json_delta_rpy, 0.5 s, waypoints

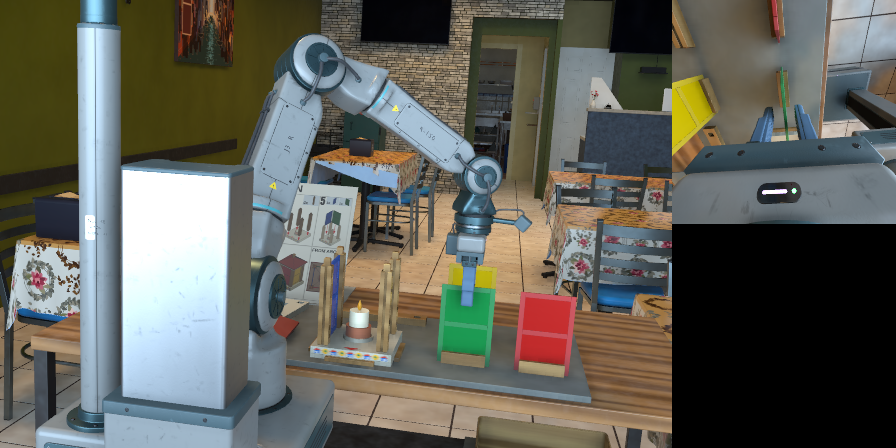R 389 -326 141, 0 0 -100, -100 3 0, 30. Base. Camera -994 -339 504, 97 18 -17, 20 -98 5

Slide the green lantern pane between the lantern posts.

{"arm": {"position": {"x": 0.1, "y": -0.1, "z": 4.9}, "grip": 0.00}}
